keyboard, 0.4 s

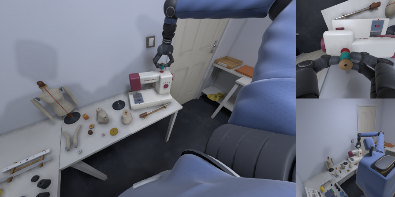R 110 366 732, -6 99 10, -99 -4 -16, 21, tips 0 -25 158, 15 20 160, -15 18 160. Base. Camera 1430, 0 70 72, 100 0 0

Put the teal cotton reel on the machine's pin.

> a1 f20 w1 x15
